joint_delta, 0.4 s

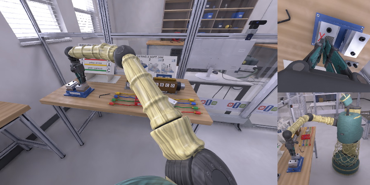R joints 116 16 51 50 129 85 77, 988 -184 113, 0 -1 -100, 81 59 -1, 6. Torso joints 414. Base. Head -42 34. Camera 116 -60 481, 62 -55 -56, -67 -74 0

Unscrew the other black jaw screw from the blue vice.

R478514564497447521038494 B500500500
